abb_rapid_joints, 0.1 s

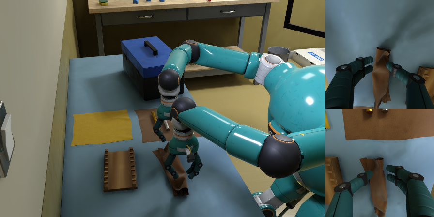R joints 122 55 -76 96 100 -92 -112, 525 -94 71, -2 0 -100, -100 -1 2, 30, tips 0 -24 145, 12 22 147, -12 23 146. L joints 128 58 -86 97 -75 86 66, 525 107 72, -2 0 -100, 100 0 -2, 29, tips 0 24 145, 12 -22 146, -12 -22 147. Torso joints 338. Base. Camera 736 892 788, -16 -85 -51, -98 19 0
T_ROB_R: MoveAbsJ [121.8,55.3,-75.8,95.8,100.4,-92.2,-112.3], vmax, fine, tool0;
T_ROB_R: g_MoveTo 29.8;
T_ROB_R: Set_thumb [0.0,-24.1,145.3];
T_ROB_R: Set_index [11.5,22.4,146.6];
T_ROB_R: Set_middle [-11.5,23.2,146.3];
T_ROB_L: MoveAbsJ [128.3,58.3,-85.7,97.2,-74.9,86.1,66.0], vmax, fine, tool0;
T_ROB_L: g_MoveTo 28.7;
T_ROB_L: Set_thumb [0.0,23.6,145.4];
T_ROB_L: Set_index [11.5,-22.3,146.5];
T_ROB_L: Set_middle [-11.5,-22.1,146.7];
Set_torso [337.5];
Set_base [0.0,0.0,0.0];

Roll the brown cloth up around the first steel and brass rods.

T_ROB_R: MoveAbsJ [121.9,54.5,-75.8,95.1,100.3,-92.3,-112.3], vmax, fine, tool0;
T_ROB_R: g_MoveTo 18.7;
T_ROB_R: Set_thumb [0.0,-14.6,142.4];
T_ROB_R: Set_index [11.5,15.0,144.6];
T_ROB_R: Set_middle [-11.5,16.2,144.3];
T_ROB_L: MoveAbsJ [128.3,57.6,-85.7,96.5,-75.0,86.1,66.0], vmax, fine, tool0;
T_ROB_L: g_MoveTo 15.1;
T_ROB_L: Set_thumb [0.0,15.6,145.4];
T_ROB_L: Set_index [11.5,-17.7,146.5];
T_ROB_L: Set_middle [-11.5,-17.4,146.7];
